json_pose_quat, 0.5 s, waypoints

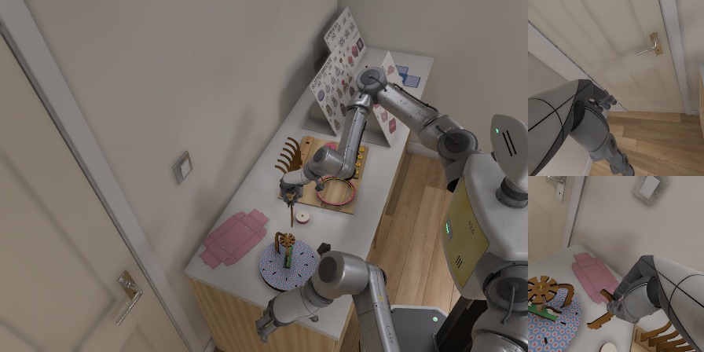R 585 -260 234, 5 7 -100, 98 -20 3, 0, tips 18 45 133, 18 59 134, 7 48 68, -12 46 60. L 569 249 414, 0 0 -100, -96 -29 0, 104, tips 9 10 133, 25 -112 135, 6 -113 135, -11 -113 131. Base. Camera 531 625 1310, 11 -68 -73, -99 -8 -7
{"right": {"position": [0.585, -0.260, 0.234], "rotation": [0.013, -0.773, -0.633, -0.043], "gripper": 0.000, "thumb": [0.018, 0.045, 0.133], "index": [0.018, 0.059, 0.134], "middle": [0.007, 0.048, 0.068], "ring": [-0.012, 0.046, 0.060]}, "left": {"position": [0.569, 0.249, 0.414], "rotation": [0.002, 0.804, -0.594, 0.000], "gripper": 0.104, "thumb": [0.009, 0.010, 0.133], "index": [0.025, -0.112, 0.135], "middle": [0.006, -0.113, 0.135], "ring": [-0.011, -0.113, 0.131]}, "base": [0.000, 0.000, 0.000]}

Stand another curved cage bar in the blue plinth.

{"right": {"position": [0.588, -0.200, 0.193], "rotation": [0.019, -0.729, -0.682, -0.046], "thumb": [0.021, 0.070, 0.122], "index": [0.022, 0.035, 0.122], "middle": [0.007, 0.048, 0.069]}}
